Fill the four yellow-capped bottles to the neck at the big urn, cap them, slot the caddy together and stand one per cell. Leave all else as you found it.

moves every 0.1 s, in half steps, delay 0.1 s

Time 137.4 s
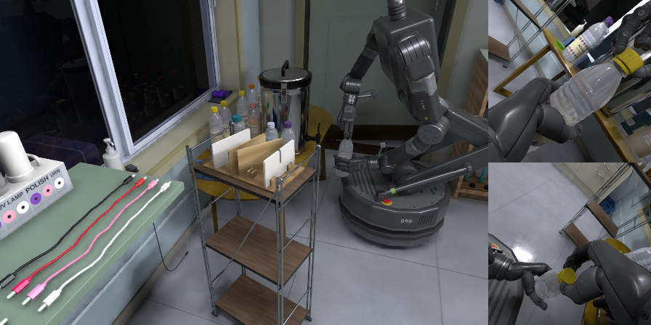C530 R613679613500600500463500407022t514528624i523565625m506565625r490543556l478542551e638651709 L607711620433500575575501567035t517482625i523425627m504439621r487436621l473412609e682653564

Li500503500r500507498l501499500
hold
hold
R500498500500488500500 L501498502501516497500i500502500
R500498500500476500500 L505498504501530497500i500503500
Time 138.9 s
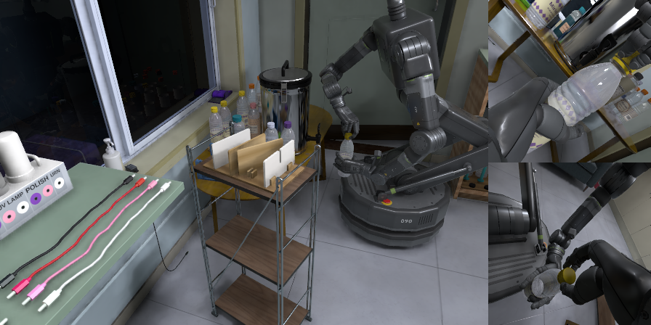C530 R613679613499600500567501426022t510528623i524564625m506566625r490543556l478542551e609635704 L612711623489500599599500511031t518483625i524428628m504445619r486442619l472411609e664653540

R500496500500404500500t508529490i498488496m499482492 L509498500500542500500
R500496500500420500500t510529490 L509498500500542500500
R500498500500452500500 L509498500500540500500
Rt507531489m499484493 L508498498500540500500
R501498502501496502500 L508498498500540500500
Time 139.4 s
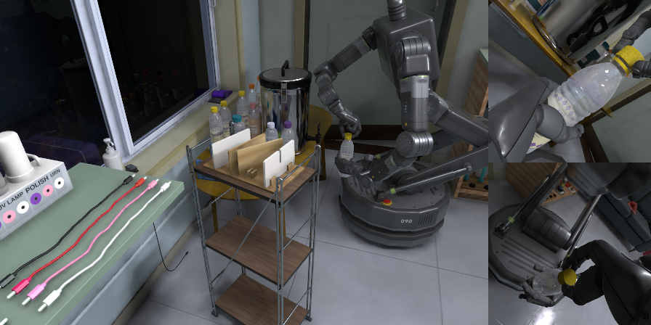C530 R613679613500600500599500487022t510527624i524562625m506565625r490543556l478542551e599628688 L615711623524500597597500476030t518482625i524429628m504446618r487442619l472411609e649651533

L508498498500538500500
R503498501t506532488 L506498499500526500500
hold
L502498499
hold
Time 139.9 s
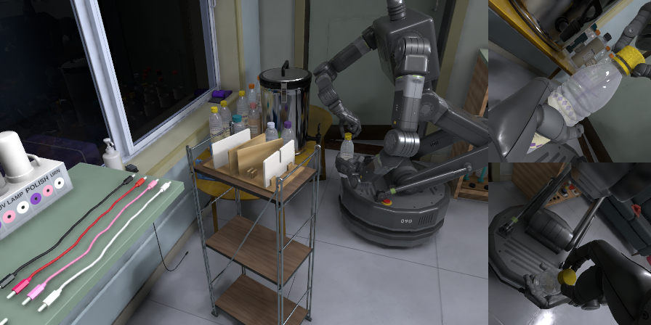C530 R613679613500600501599500489022t512527624i524563625m505565625r490543556l478542551e599628687 L618711622547500589589500453030t518482625i524429628m504446618r487443619l472411609e638650533

hold
Rt503517496i499493498m500492497
R501498502498506501500t501500500i500499500m500499500 L501498502500498500500
R501498502498534501500t500499500i500501500m500501500 L497498504500486500500
R501498502498566501500t500499500i500502500m500502500 L495498503500472500500
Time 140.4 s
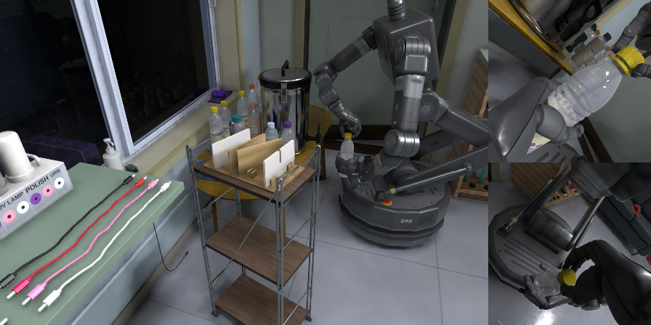C530 R613679613500600501599500488024t512525624i524563625m506565625r490543556l478542551e599628687 L618711622546500589589500454030t518482625i524429628m504446618r487443619l472411609e638650533

R501498502500594500500i500503500m500502500 L495498503500462500500
R503498501500612500500t501499500i500503500m500502500 L495498503500460500500
R501498502500620500500t502496500i500506500m500505500r500498503l500499503 L495498503500460500500
R501498502498622501500t502497500m500506500r500497504 L494498501500460500500
R503498501498622501500t502499500m501504500r500498507l501498506e594550557 L493498499500458500500
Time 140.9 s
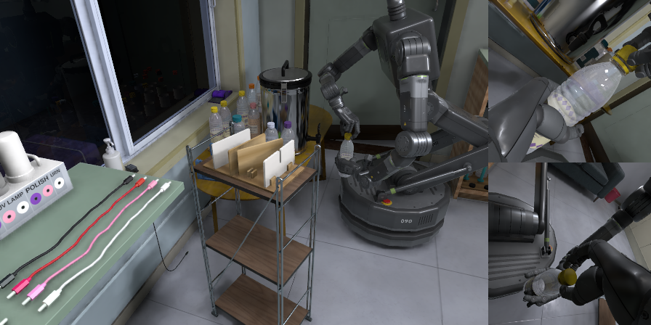C530 R613679613500600501563501423031t512523624i524568625m506570625r490543557l478541551e609635705 L615711623520500598598500480030t518482625i524429628m504446618r487443619l472411609e651651534

R503498501498622501500i500502500 L492498502502458499500
R502498499499622503500m500498500r500500504l500500503 L494498501500460500500
R502498499499624503500t501500500m500498500r500500502l500500502 L493498499500460500500
R502498499501624502500r500500502l500500502 L495498498500460500500
R500498500501620502500 L493498499500460500500
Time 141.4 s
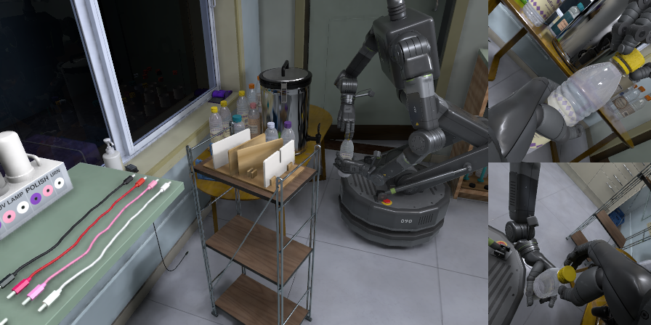C530 R613679613500600500467500406036t514521624i524572625m506572625r490540564l478540558e635649711 L612711623486500599599500514030t518482625i524429628m504446618r487443619l472411609e666653540

R500498500501610502500 L494498497500460500500
R500498500501592502500 L494498497500460500500
R502500499501558502500 L494500497500460500500
L492500498500460500500
L492500498500458500500
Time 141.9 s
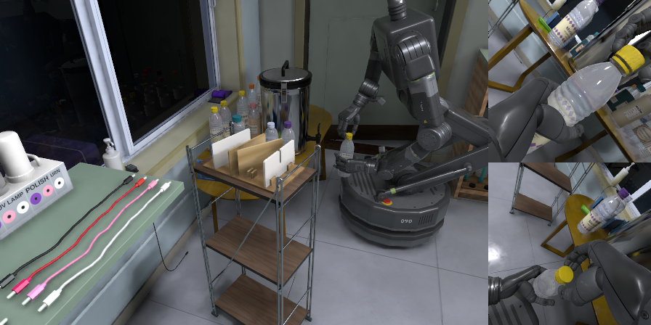C530 R613679613499600499409499459036t515521624i524572625m506572625r490540566l478539559e660659693 L609711621454500589589500546030t518482625i524429628m504446618r487443619l472411609e677653553

R500500500502500499500 L494498497500462500500
L496498497500476500500
hold
L500500500500498500500
hold
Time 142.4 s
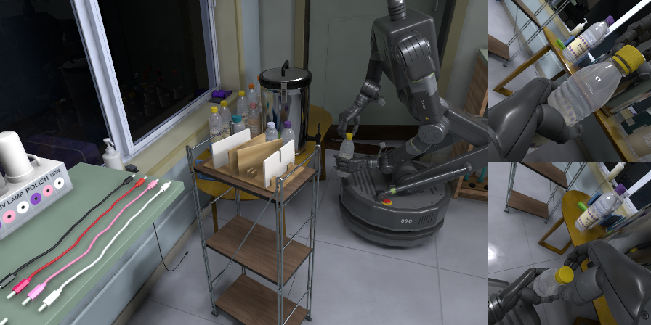C530 R614679613499600500408500462036t515521624i524572625m506572625r490540566l478539559e660659692 L607711620434500575575500566030t518482625i524429628m504446618r487443619l472411609e682653564

hold
L500500500497500499500
L501500497495500496500
L501502497494498497500
L501502497494498497500
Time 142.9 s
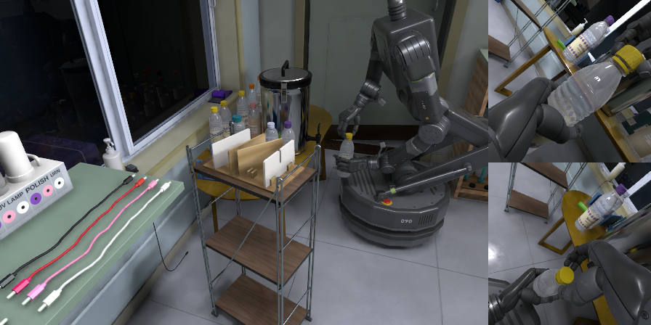C530 R614679613499600501408500462036t515521624i524572625m506572625r490540566l478539559e660659692 L607712620434501575575501566030t518482625i524429628m504446618r487443619l472411609e683653564

L500502500495500498500
hold
hold
hold
hold
